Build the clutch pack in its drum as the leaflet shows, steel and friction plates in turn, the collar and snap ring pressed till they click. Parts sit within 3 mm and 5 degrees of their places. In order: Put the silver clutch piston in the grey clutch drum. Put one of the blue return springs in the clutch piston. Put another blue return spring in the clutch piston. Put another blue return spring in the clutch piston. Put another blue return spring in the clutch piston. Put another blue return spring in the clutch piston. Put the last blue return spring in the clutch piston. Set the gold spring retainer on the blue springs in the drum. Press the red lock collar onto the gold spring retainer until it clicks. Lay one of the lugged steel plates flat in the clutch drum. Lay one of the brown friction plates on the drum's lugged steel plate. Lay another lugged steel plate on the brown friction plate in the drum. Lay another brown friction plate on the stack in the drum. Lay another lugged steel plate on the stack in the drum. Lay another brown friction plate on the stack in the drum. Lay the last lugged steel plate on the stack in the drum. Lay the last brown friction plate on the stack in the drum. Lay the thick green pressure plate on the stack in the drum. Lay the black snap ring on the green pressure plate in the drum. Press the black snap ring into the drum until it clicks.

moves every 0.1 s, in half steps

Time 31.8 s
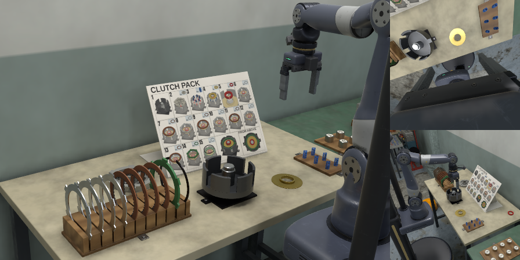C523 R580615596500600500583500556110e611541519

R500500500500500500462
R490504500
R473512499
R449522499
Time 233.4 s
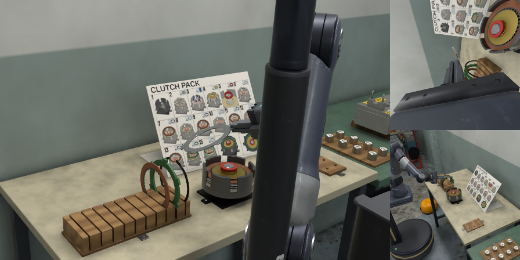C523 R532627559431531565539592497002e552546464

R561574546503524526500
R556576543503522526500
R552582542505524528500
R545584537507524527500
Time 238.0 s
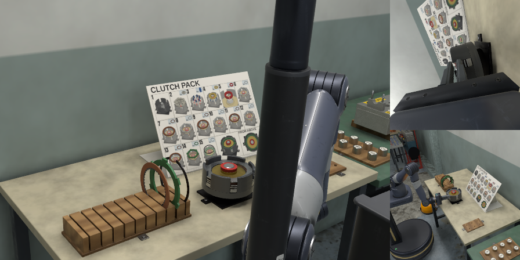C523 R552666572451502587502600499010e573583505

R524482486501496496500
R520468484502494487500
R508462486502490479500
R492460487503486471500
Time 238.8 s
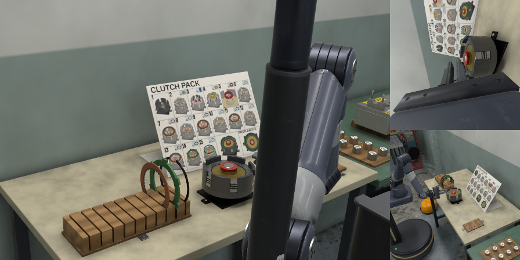C523 R547651567438518577537592508010e569565490

R444458483504482467500
R436460481504484467500
R427462478504484467500
R423466477504482467500
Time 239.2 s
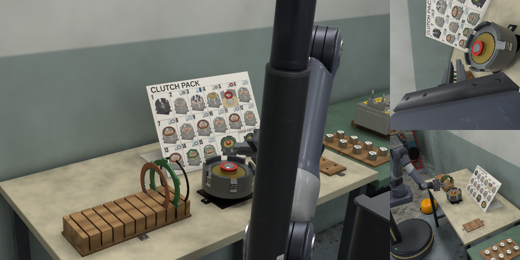C523 R533643563436532569558580516010e558554479

R419468476504482467500
R414472474504482467500
R412476475504482467500
R412480475503484469500
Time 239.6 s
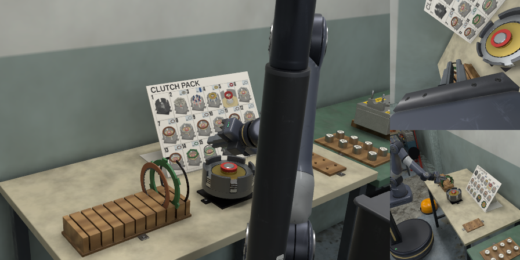C523 R514637557437546562573563528010e547547467

R412484473505484469500
R414490472504482467500
R416496474504482467500
R421500477504482467500
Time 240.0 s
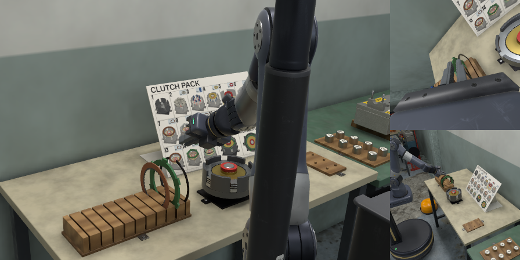C523 R495636552442560556582542539010e539544458

R429506478504482467500
R438508480504482467500
R446514481504482467500
R455518486503482469500
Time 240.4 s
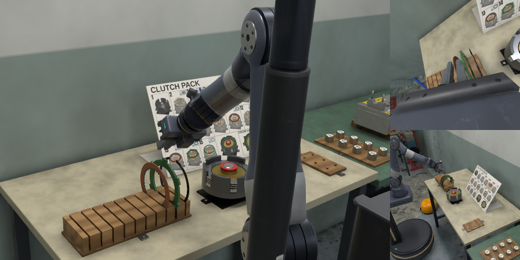C523 R482638548452571551584520551010e534544456

R467522487503484469500
R480522491505484469500
R491518495504488477500
R500512498502492486500
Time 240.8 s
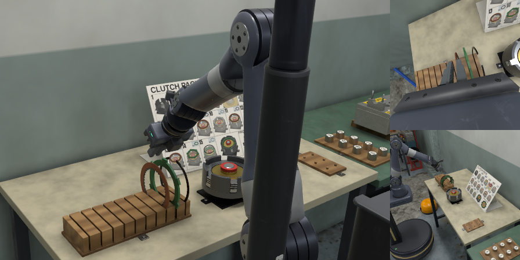C523 R478643546461578549580503560010e530545458

R502506500501496492500
hold
hold
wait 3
R504500497
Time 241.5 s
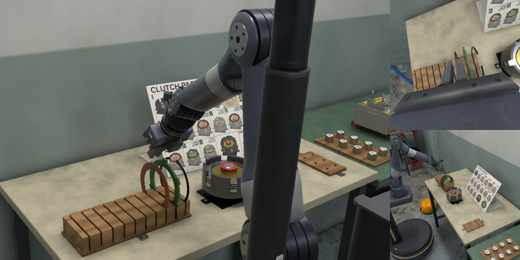C523 R478643546463579548580501561010e530545459

hold
hold
hold
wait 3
R500514500500500500503
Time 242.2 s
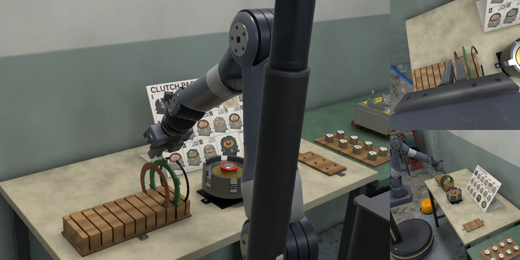C523 R478644546463579548580501561011e530545458

R498528500
R498532500
R502528500
R502518500
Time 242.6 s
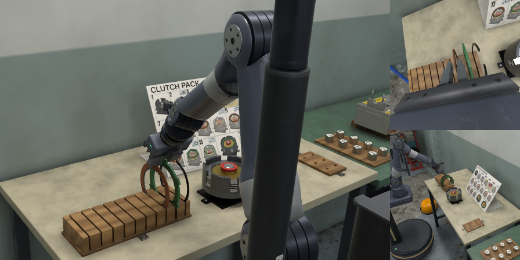C523 R478650546463579548580501561013e528546462

hold
hold
hold
R502498500500500500487
hold
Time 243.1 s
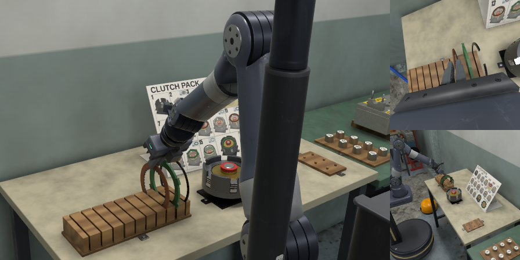C523 R478650546463579548580501561004e528547463

hold
hold
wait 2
R502484498
R502464498500500502500
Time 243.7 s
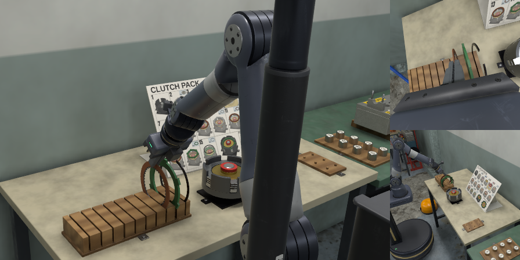C523 R478648546463579548580501561002e528546462

R511436494495500507500
R523416492488500514500
R535410492483500521500
R542416495480500526500
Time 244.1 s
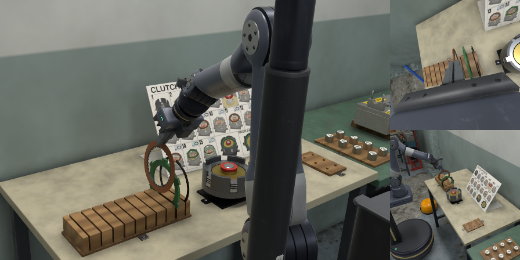C523 R483631545453578541579516560002e535543453

R548420498479502530500
R551424501479506530500
R554434505480512528500
R554448509484518525500
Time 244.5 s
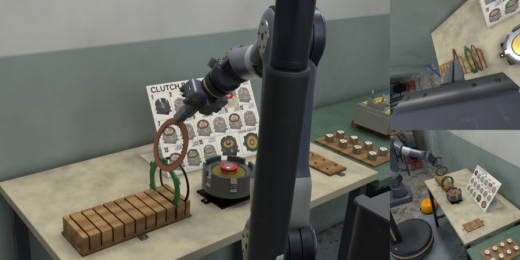C523 R494616545439572533576541550002e540542449

R555460511486522523500
R555468513486524523500
R557478514488524524500
R558486518488524524500
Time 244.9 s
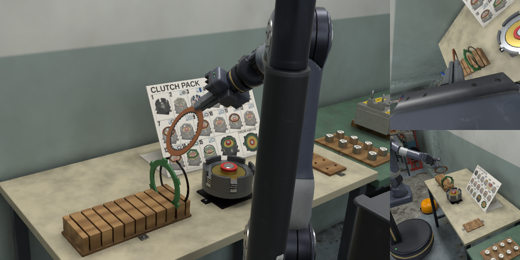C523 R506610548433564538574559533002e542542447

R558496520490524524500
R559504524490526526500
R557514527492524526500
R558522530494524525500
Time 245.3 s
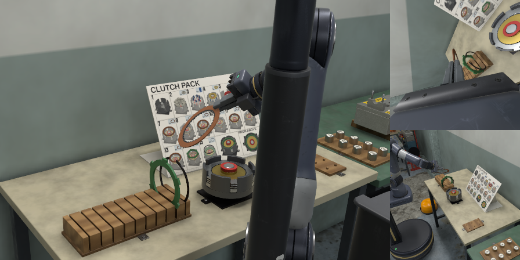C523 R519611554429554546566574515002e545542451

R558532532494526525500
R556540533497526527500
R555548533499524527500
R553556535499524527500
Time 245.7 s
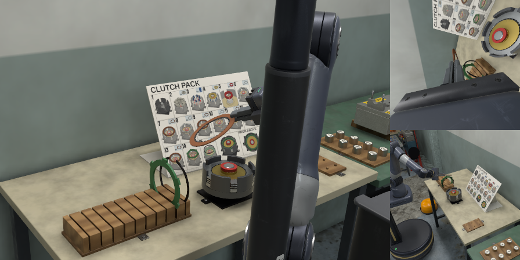C523 R531620561430541558551586502002e551545461

R549564536499526527500
R545568535501524526500
R540574534503524526500
R538578530503526526500
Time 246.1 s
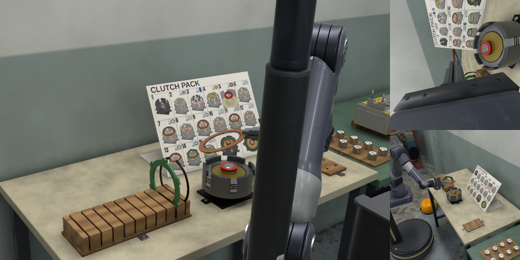C523 R541636569435527571533594495002e559553476

R533580527505526528500
R529584525507524527500
R524582520506524525500
R519574515506522523500
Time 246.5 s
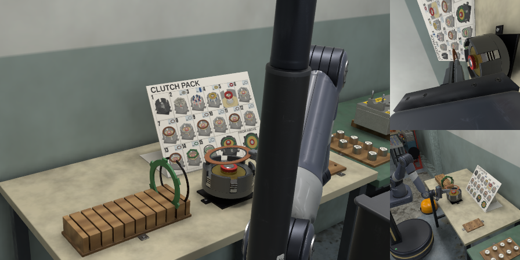C523 R547654574445512583513599495002e567567493

R510554508505516517500
R505534503504510511500
R502514500503506506500
hold
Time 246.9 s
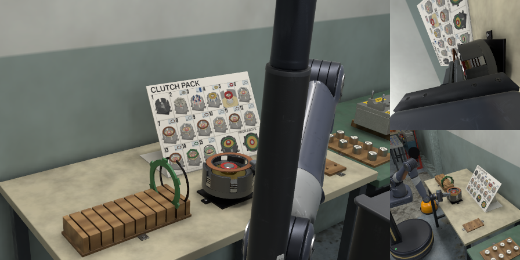C523 R548660575451505587506600497002e569576501

R500498498
hold
hold
hold
R498498498
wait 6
R498500500499500496500
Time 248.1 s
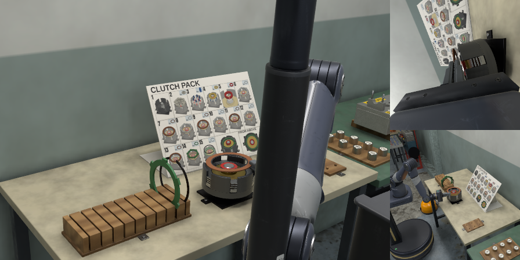C523 R548660575451506587506600497002e568576501

R496502501498500490500
R496504501496500487500
R498504498495500485500
hold
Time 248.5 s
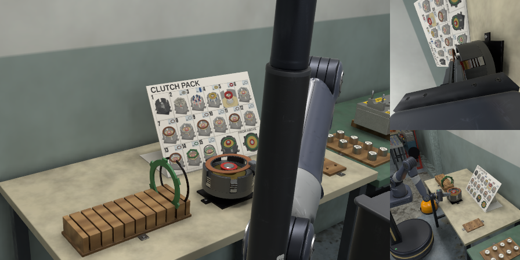C523 R547661575451512587514599495002e567574500

hold
hold
R498498500500500500500
hold
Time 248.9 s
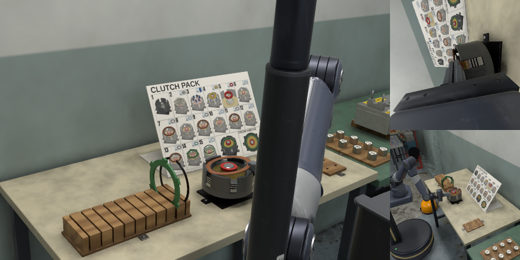C523 R547661575452514586516598494002e567573499

R498498500500500500510
R500500500500500500508
hold
R500500498
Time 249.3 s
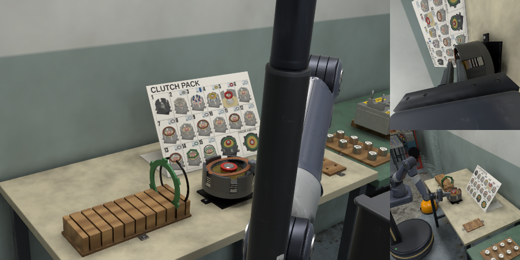C523 R547661575452514586517598494010e567573499

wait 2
R500498500497500494500
R500498500496500489500
R500498498493500481500
R502498498489500471500
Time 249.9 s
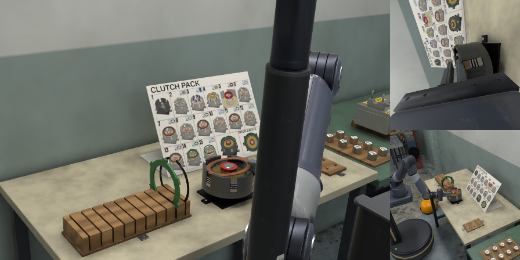C523 R547661575453520586524596490010e565570497

R504496497486500468500
R506496497486500466500
R508498497486500466500
R509498494486498466500
